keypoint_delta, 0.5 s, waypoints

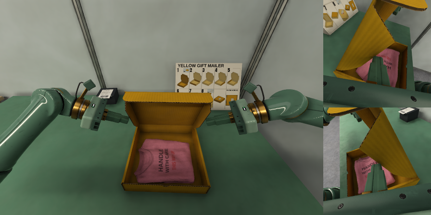R 168 304 312, -86 47 19, 21 -1 98, 0. L -129 303 321, 87 47 14, 16 0 -99, 0. Base. Head 0 38. Camera 526, 0 61 79, 100 0 0

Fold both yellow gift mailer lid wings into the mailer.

R500527470499500493500500502 L501527467501501495500501504 B500500500
